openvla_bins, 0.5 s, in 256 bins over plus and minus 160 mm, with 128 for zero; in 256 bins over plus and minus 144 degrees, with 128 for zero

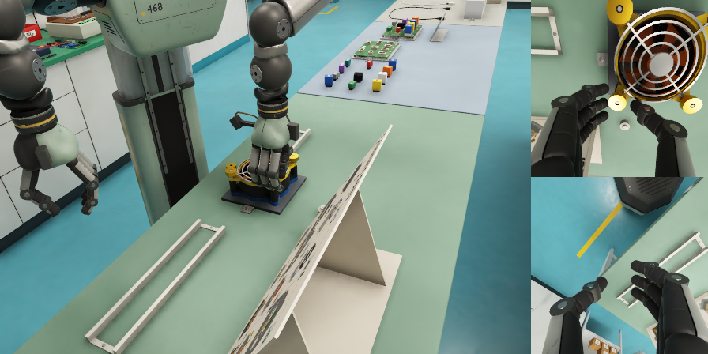R -337 44 735, 7 83 55, 93 -26 27, 35, tips 0 -27 145, 23 25 147, 0 25 147, -23 24 147. L 22 1 906, 5 85 52, 50 -47 73, 31, tips 0 25 145, 23 -24 147, 0 -24 147, -23 -23 146. Base. Camera 573, -8 -84 -54

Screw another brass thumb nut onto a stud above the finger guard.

128 128 128 128 128 128 70 128 128 128 128 128 128 128 128 128 128 128 128 127 128 128 125 93 104 65 128 128 128 128 128 128 128 128 128 128 128 128 128 128 128
